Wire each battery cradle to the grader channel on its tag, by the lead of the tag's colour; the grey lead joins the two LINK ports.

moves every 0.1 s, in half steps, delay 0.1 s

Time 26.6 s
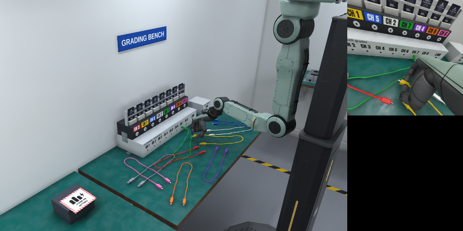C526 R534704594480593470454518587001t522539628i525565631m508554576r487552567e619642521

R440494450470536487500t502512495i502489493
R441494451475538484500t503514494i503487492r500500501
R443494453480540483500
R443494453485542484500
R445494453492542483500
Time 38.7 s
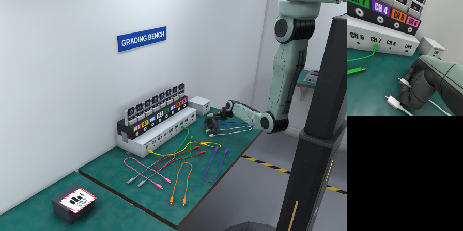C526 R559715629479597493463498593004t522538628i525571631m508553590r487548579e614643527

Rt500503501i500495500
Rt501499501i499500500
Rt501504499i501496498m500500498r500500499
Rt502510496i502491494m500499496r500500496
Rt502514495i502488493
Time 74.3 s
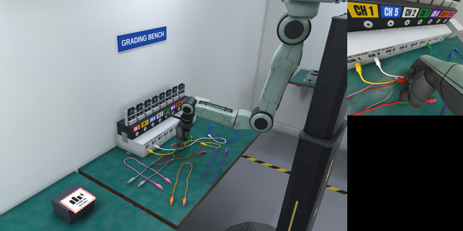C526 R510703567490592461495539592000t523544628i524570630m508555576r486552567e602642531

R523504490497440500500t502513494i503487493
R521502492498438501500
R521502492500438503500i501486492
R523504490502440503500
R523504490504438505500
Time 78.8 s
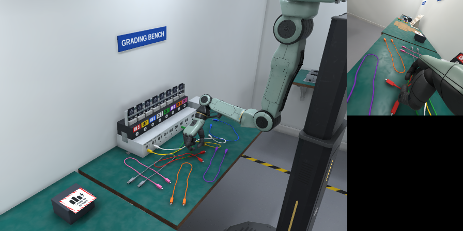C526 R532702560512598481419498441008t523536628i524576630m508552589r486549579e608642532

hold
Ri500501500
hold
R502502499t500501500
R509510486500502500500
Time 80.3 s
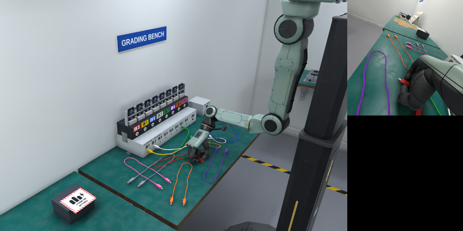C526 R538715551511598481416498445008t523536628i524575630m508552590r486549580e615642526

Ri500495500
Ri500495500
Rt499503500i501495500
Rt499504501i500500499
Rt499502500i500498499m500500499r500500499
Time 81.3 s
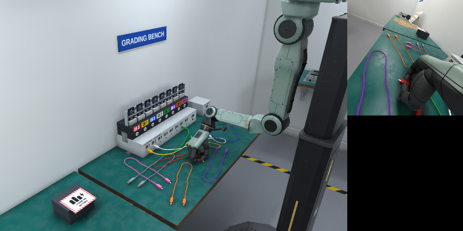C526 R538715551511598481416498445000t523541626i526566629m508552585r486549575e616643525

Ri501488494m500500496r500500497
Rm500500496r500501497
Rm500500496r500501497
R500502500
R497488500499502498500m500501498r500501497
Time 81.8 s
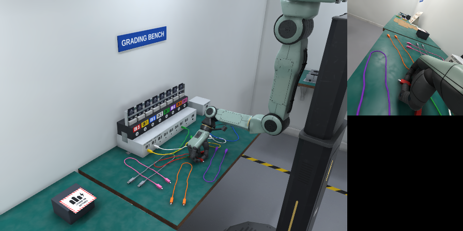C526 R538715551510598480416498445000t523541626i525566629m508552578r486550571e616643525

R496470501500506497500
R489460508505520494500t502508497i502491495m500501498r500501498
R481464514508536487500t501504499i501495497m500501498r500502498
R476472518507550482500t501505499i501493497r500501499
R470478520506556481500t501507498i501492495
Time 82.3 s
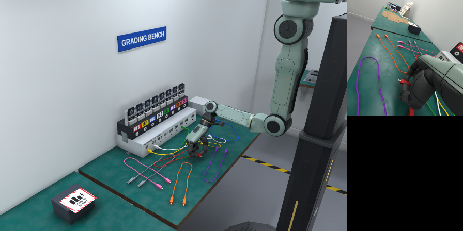C526 R534707553514597482407507464000t523541627i525567630m508553576r486552567e618642524

R468484521504558482500t501509497i502490494
R468488521503558480500t501510496i502489493
R473492520501558482500t502511495i503488492
R474492519500558483500t502512495i503487492
R475494516496560485500t502513495i502486492
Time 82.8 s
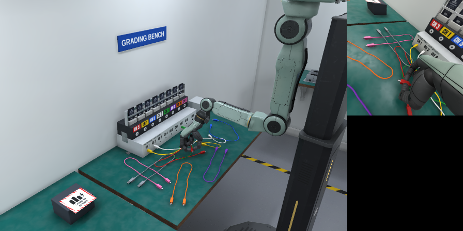C526 R527703558520594474405525519000t523541627i528566630m508554575r486552567e617643524

R473494518496562488500i498486492
R476496518496562488500
R478496517494562489500
R475496516495562494500
R475496516496562495500
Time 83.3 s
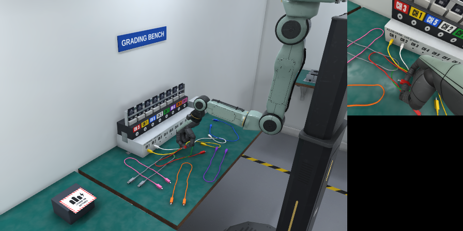C526 R519702562511591459435537566000t522541627i525566631m508554575r486552567e613643527

R476496515498562497500
R475496516499562498500
R475498516500564500500
R474498515503564500500
R472498516504562499500t504513495
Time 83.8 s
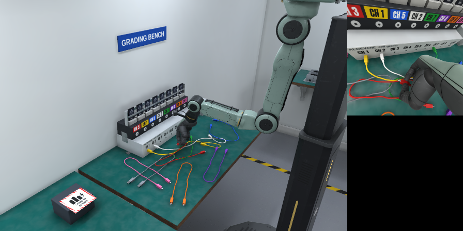C526 R511701567486590459485539591000t522541627i525566631m508554575r486552567e608642529

R472498516506562498500
R470500517508562497500
R468502517508558497500
R468504517508554497500
R472506516506548495500
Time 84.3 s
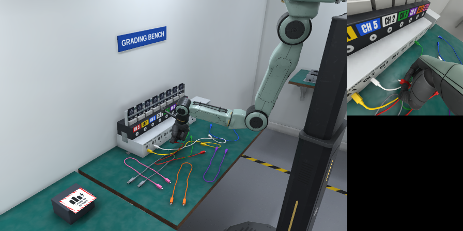C526 R502701572469593478539533586000t523541628i525566631m508554575r486552567e596641532

R474508515506540495500
R478510514505534496500
R483512510503526498500
R487512510503518498500
R492508506502510499500t503512496i503488493
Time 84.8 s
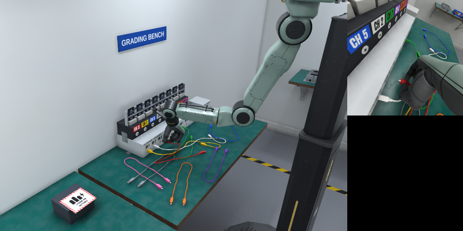C526 R496704577467594494566528570000t523541628i525566631m508554575r486552567e581636535

Rt502507498i501492496
Rt502505499
hold
Ri501493496
hold
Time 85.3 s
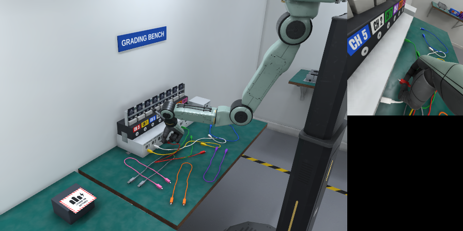C526 R495705577467594495568527568000t524541629i525566631m508554575r486552567e579636535

hold
R495506504501494502500
R489512508502486503500
R487514510504482505500
R487512510505484506500
R486510511504490505500
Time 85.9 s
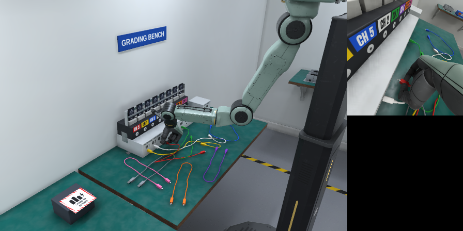C526 R493707579466594493561528574000t524541629i525567631m508554575r486552567e579636535

R484506509
R486502508
R492500506
R494500505
R494500505
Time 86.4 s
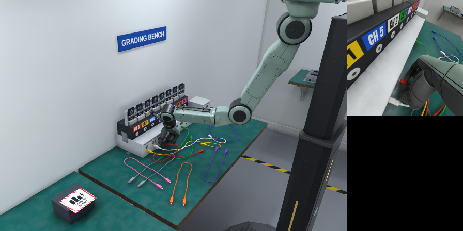C526 R490709581465593493558528577000t524541629i525567631m508554575r486552567e578635536

Rt501507497i502492495
Rt501508496i502491494
Rt501510496i502489493
Rt501511496i502488493
Rt502515493i503484490m500500501r500500501
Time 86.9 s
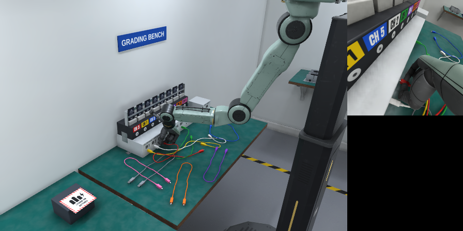C526 R489709581465593493558528577000t524541628i525567631m508554575r486552567e577635536

R492498503t504524487i506477483
R488498507t504528484i506473479
R483496508t504528483i506472478
R485494506
R486496505t506527483
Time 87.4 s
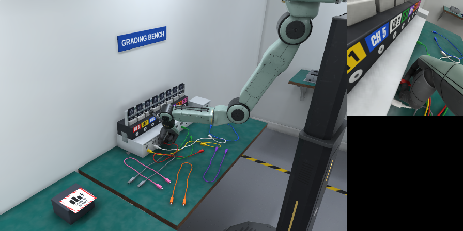C526 R488709582465593493558527577000t523543628i525567631m508554576r486552568e575634537

hold
hold
hold
R494496499
R499496496t504521488i505477485
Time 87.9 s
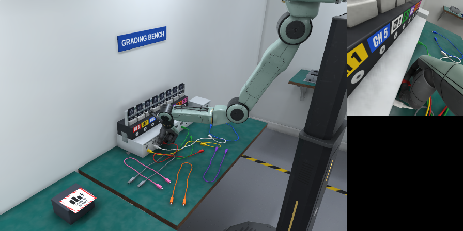C526 R488709582465593493558527577000t523543628i525567631m508554576r486552568e575634537

R499498496t501508497i502491496
Rt499500500i500499500
Rt499499500i500500499
Rt499499499i499500499
Ri500500499
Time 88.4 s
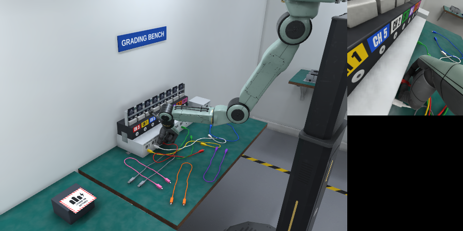C526 R488709582464593493558528577001t523541629i524569632m508554576r486552568e575634537

Rt500497499i500501499
Rt500493501i500507499m500499504r500499503
Ri499508499m500499508r500499506
Rt499498500i499505499m500498509r500499506
R503500500t500501500i500501500m499500507r500499506
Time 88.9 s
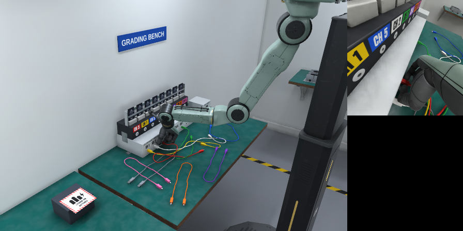C526 R488709582464593493558528577010t523535629i524576631m508553581r486551571e575634537

R509500496500504500500t500502500i500499500m499500505r500498505
R517502490500508500500m500501503r500498504
R518502487500508500500i500499500
R514502489500506500500i500498500m500500501r500500502
R508502494t500504500i501495500m500500501r500500501
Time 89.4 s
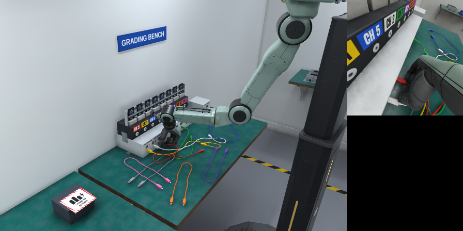C526 R491709580464593495561528574009t523536629i523576630m508552589r487548579e578635536

hold
Ri501495500
Ri500495500
Rt499501500i500495500
Rt499503500i500495500
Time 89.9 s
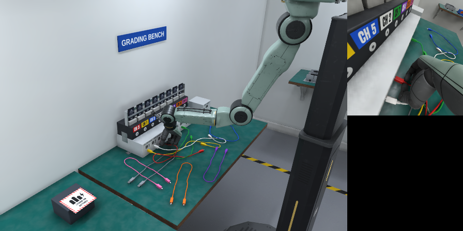C526 R492709579464593495562528574001t523540629i525570631m508552590r487548580e579635535

Rt500504500i501495500
Rt500505500i500495500
Rt501505497i501495497m500500499
Rt503517490i504484489m500500497r500500497
Rt505527483i506475481m500500496r500500496
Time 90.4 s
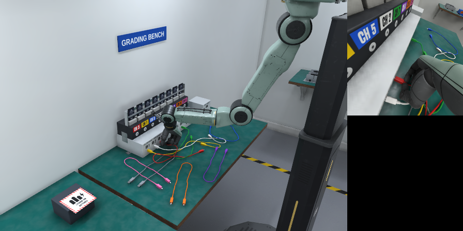C526 R492709579464593495562528574000t522543629i525565631m508552589r487548580e579635535

Rt505529481i507473479m500500496
R495498504t504526484i506476483m500500496r500500496
R489498506t505527482i506474480m500500496
R484498509m500500496r500500497
R481498512m500500496r500501497
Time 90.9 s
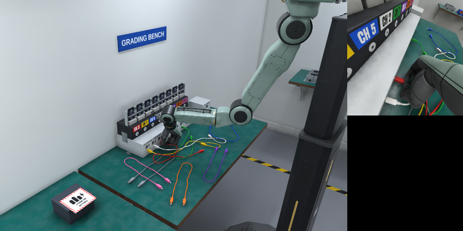C526 R492709580465593495562527573000t522546628i525564630m508553583r487548574e578635536

R481496512t506527482m500500496r500501497
R477496512
Rm500501497r500501497
R477496510
R476498508
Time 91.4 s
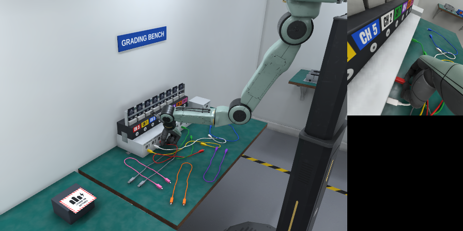C526 R491709580465593495563527573000t520546627i525564630m508553577r486550570e577635536

R475498506r500502499
R477498510
hold
hold
R488498504
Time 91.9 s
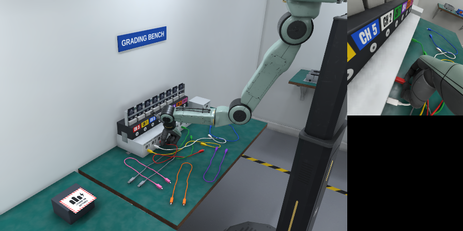C526 R491709580464593496563527573000t520547627i525564630m508554576r486552568e577635536

R498498497
R499498496t505519488i504481486m500500503r500498502
Rt502504497i501497496m500498508r500497508
Rt501493501i499509500m500499508r500498507
Rt500491501i498511500m500500507r500498508
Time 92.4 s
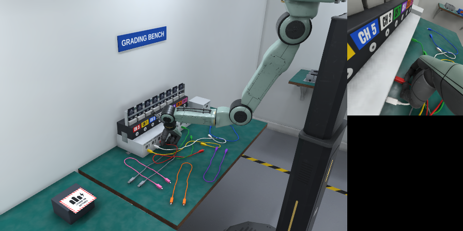C526 R491709579464593495562528573000t522546627i525566630m508552582r487549573e578635535

Rt500490502i498510501m500501507r500499506
R500500500t500496501i499504501
hold
R502498499t500501500i500499500
R511492494
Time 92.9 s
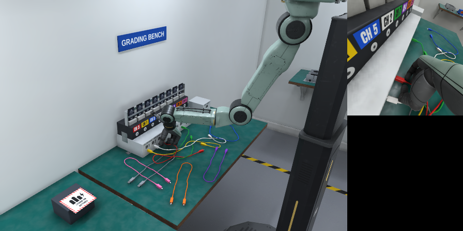C526 R491709579464593495562528574008t522537629i523576631m508553590r487548580e578635535

R521482492
R529474489
R532472486501500502500
R530476487
R523482490
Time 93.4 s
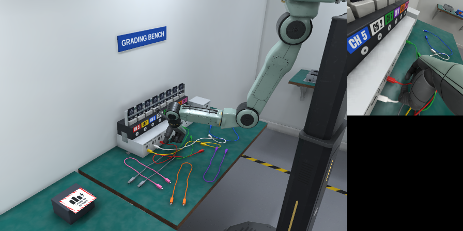C526 R498703576464593496562528574008t522537629i523576631m508553590r487548580e585638533

R511490494500502500500
hold
hold
hold
hold
R483502490501500504500t500499500
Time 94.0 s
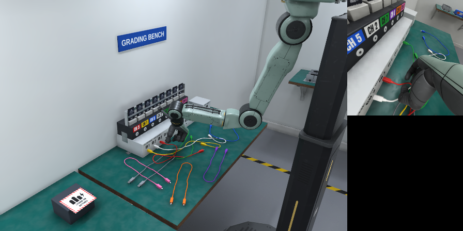C526 R500701575463593496562528573008t522537629i523576631m508553590r487548580e589639532

R465504483502500509500
R456504478501502512500
R455504476500502513500
R462504479500502510500
R472502486500502507500
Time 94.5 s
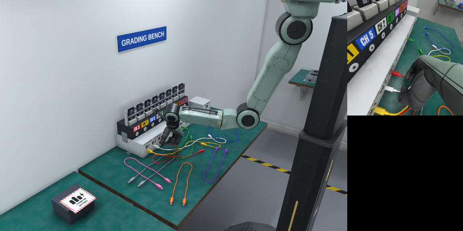C526 R491702571456590497561532573008t522537629i523576631m508553590r487548580e585638531

R486500491
hold
hold
R501500502
hold
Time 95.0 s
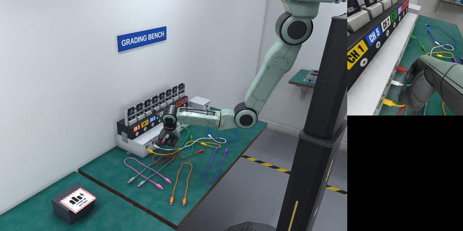C526 R487702569453588498560534572008t522537629i523576631m508553590r487548580e583637531

hold
R493516500
R484530499
R483530500
R486524501498500501500t500501500i500498500
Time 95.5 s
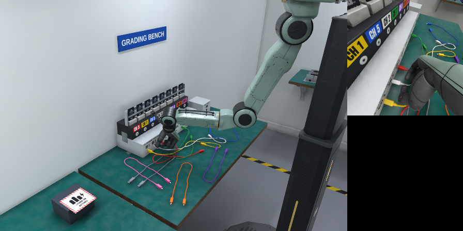C526 R485706569453588498560534572008t522537629i523576631m508553590r487548580e580636531

R493514500498500501500t501505500i501495500
Ri501495500
Rt500503500i501494500
Rt500502500i501494500
Rt500502500i501495500
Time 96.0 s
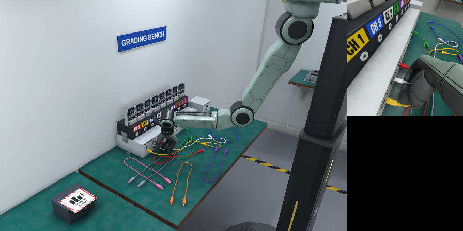C526 R484709569453588498561534572001t523541629i524570631m508553590r487548580e578636532

Rt500503500i500499500
Rt500504500i500501499
Rt500504499
Rt500505500
hold
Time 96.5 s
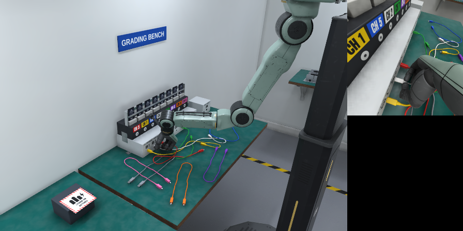C526 R483709569453588498560534572000t522545629i525568631m508553590r487548580e578636532

Rt501504498i501495498m500499499r500500499
Rt503515490i503484491m500499496r500500497
Rt504525482i505475483r500500496
R498502501t505528479i506473480m500500496r500500496
R495500504t506529479m500500496r500500496
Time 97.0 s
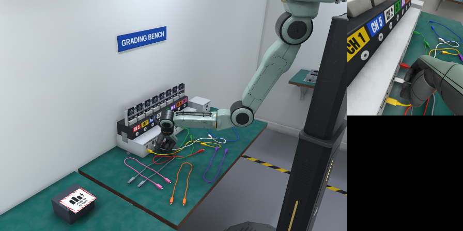C526 R483709569453588497560534572000t522547629i525566630m508552586r487548577e578636532

R489498506t505526482i505477484m500500496r500500497
R486498508t505524484i505478486m500500496r500501497
R481498512t506526481i506476483m500500496r500501497
R478498514t506529479i506474481m500500496r500501497
R476496515m500500496r500501497
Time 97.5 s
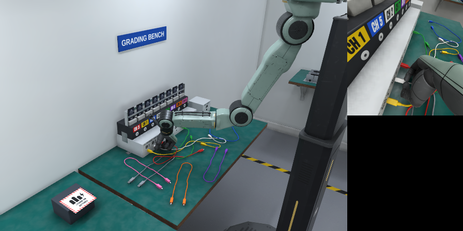C526 R483709569454589498561534572000t520548629i525566630m508552580r487549571e577635532

R475496513t507528479m500501497r500501497
R476496511r500501498
R474498509
hold
hold
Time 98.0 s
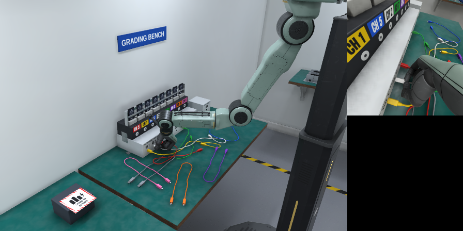C526 R483709569454589499562533571000t520549628i525567630m508553576r486551568e576635532

R475498514
hold
hold
R480496510
R482496506
R478496507
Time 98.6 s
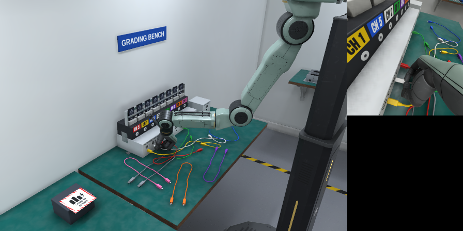C526 R483709569454589499562533571000t520549627i525567630m508553576r486551568e576635532

R473496508
R471496512
R468494514
R469494515
R472496516
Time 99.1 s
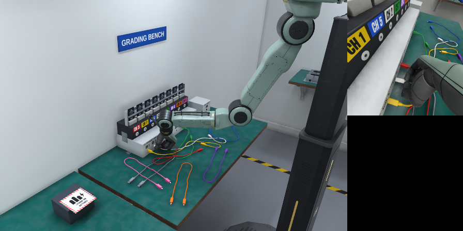C526 R483709569454589498562533571000t520550627i525567630m508553576r486551568e575634532

R473498517
R474498519
R473500517
R472500516
hold
